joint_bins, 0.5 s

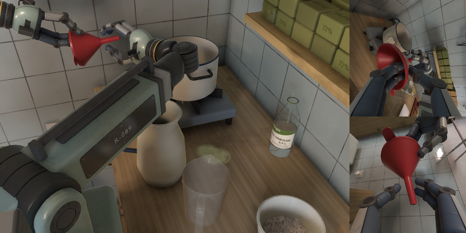R joints 52 95 18 85 -92 -79, 506 -363 1183, 77 63 -9, 13 -2 99, 27, tips 0 -23 145, 12 23 147, -12 20 146. L joints -27 107 100 56 -72 97, 501 -280 1215, 4 -91 -42, -36 -40 84, 0, tips 0 8 145, 12 -9 147, -12 -8 146. Torso joints 657. Camera -333 -294 1581, 75 -22 -63, -29 -96 0

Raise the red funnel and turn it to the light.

144 130 136 129 112 128 120 128 115 128 128 141 128 128 141 128 128 128 128 128 128 128 1 128 128 128 128 128 128 128 128 128 128
